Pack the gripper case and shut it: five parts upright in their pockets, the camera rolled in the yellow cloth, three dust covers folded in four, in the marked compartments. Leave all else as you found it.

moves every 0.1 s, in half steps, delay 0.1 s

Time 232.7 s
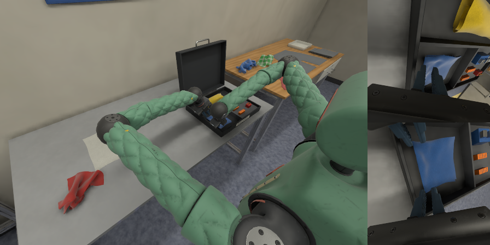C544 R563681436525587543568452556014e654599472 L546681456548586517567452556014e442611350

R487452484486500517500 L487450484486500517500
R485452486484500521500e542490491 L485450486484500521500
R484452485482500520500e542490491 L485452486482500520500
R484452485482500520500 L485452486482500520500
R485456486485500519500 L484456485485500519500
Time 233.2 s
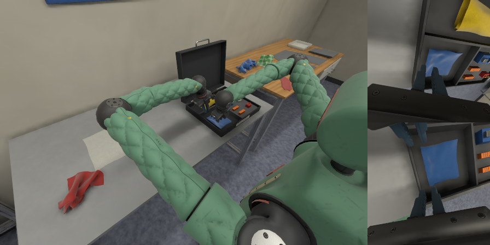C544 R559667432509595530574474562014e665594470 L542667453531595504574473562014e446593353

R488466490489500514500 L489464488489502514500
R493476493493500507500 L493476493492502509500
R496488495 L496488495
R498494496499500502500 Le509498508
hold
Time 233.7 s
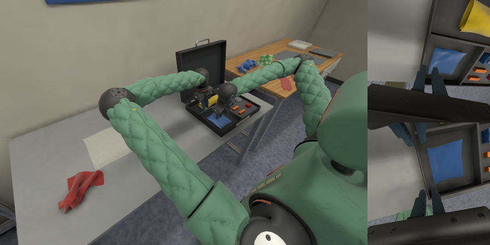C544 R557662431502597524576483563014e669594469 L540663451524597497576483562014e449586355

hold
hold
hold
R493496493500502500500 L487496491502502501500
R484496487499506502504 L469496482502504501503
R468494479496512502500 L441494466502508504500
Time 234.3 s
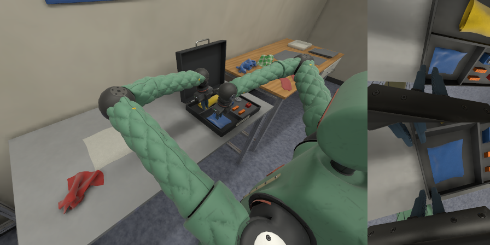C544 R557662431502597524576483563014e669594469 L540662451524597498577483562014e449585354

R458492473495516504507 L420492455502514504506
R451492468494518506500e444494509 L406490451505516503500
R449492469494518506503 L403492447505518503503
R446490470492518505500 L402492446504518505500
R448492471492518505500 L402492446503518507503
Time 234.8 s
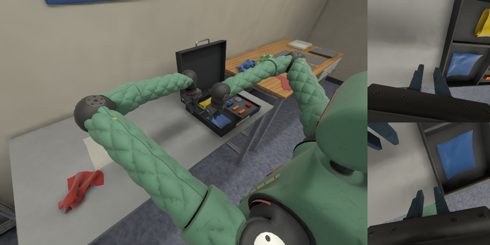C544 R545661424501598519586489551024e653592471 L517661439521598498585483550023e433585335

R448494473494518506500 L402492448503518507500
R448494473494518506505 L404490449502516504503e459506431
R447494475494518506500 L402490448502516504500e462506430
R446494477494518506503 L399492446504518505500e463508426
R448494478492518505500 L401494447504518505500e467516430
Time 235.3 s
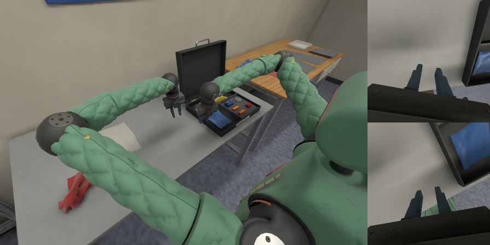C544 R531660417499599512593496536032e638592472 L491660426516599498592486536029e422585314

R447496479492520505503 L401494450504516505506e469516430
R444496483494520506500 L400496452504516505500e473516432
R444496483494518506500 L401498454504518505500e477518437
R436496485494522506500 L401500457504522505500e480516439
R423500483492528505500 L401500457505526503500
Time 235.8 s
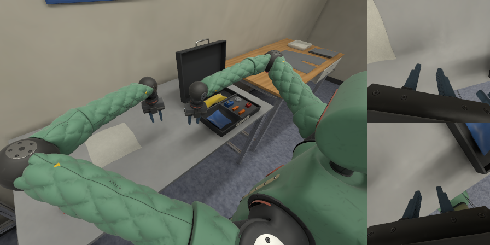C544 R516660413497600506598502519035e624593472 L464659414512599500597488520035e415588293

R407500485492532505500e412506488 L402500460505532503500
R397502490493534503500 L404504461506536502500
R395502496493536503500 L407504463508536503500
R395506501493536503500 L406504465508536503500e491520456
R395506508493536503500 L406506468507536504500
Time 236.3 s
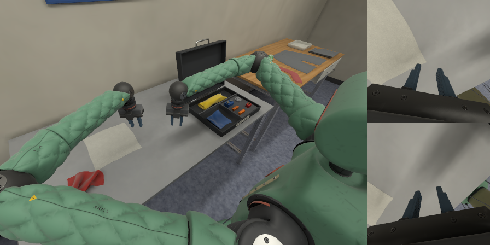C544 R490661411496600501599504488035e601594468 L438661404511599503599490489035e411593276

R397506512493536503500 L410506470505536503500
R395508515493538503500 L406508468506536502500
R395508515493536503500 L410508470508536503500
R395510515493536503500 L408508469508536503500
R396510516493536503500e415524462 L409508472507536504500e497518486
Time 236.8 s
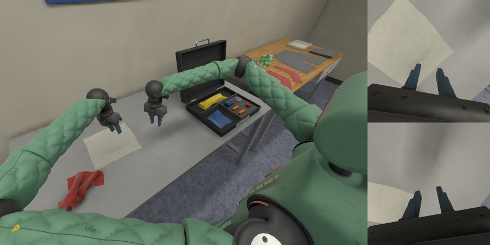C544 R461664414495600496590503456035e580599460 L413664396510599506590493456035e409598265

R394508517495536504500 L407510470507536504500e498518489
R396506516495536504500 L409506472508534503500e498516492
R399508516493534503500 L411508468506534502500
R405508514493532503500 L418506473505532503500
R430506512496524502500 L439506480503524502500
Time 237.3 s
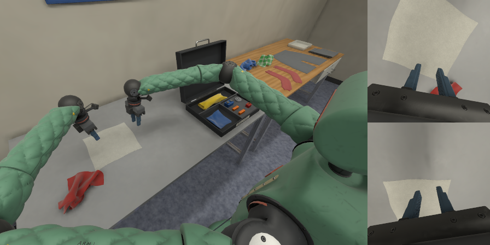C544 R436666418492599492573500432035e564602452 L390666389511599508574498432035e409601259

R457500508498516503500 L463500488503516502500
R482496505501508503500 L484496495
R496496502
hold
hold
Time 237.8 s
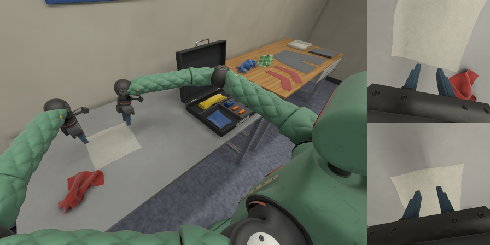C544 R424668420490599491564499423035e556604446 L380668385511599509564500423035e409602258

hold
hold
R504496501 L504496501
R508496503 L506494502
L505494503
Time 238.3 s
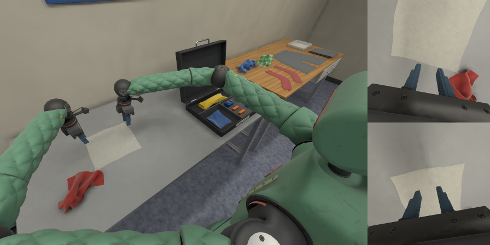C544 R425668420490599491564500423035e556604446 L380668386511599509564500424035e409602258

hold
hold
hold
R503506499 L504504498
R503516499 L504516498500502500500
R502532501499500502500 L501532498
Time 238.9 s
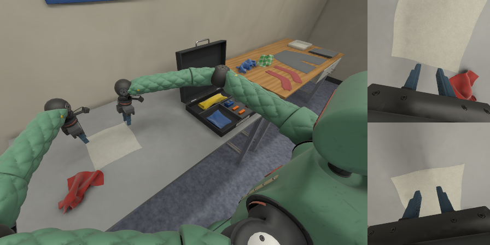C544 R425669420490599491564500423035e556605446 L381669386511599509564500423035e409603258

R502544501 L500544500
R503554502 L501554498
R502556501 L499556497e498526525
R503558502 L499558497e499524523
R502554501 L499554497
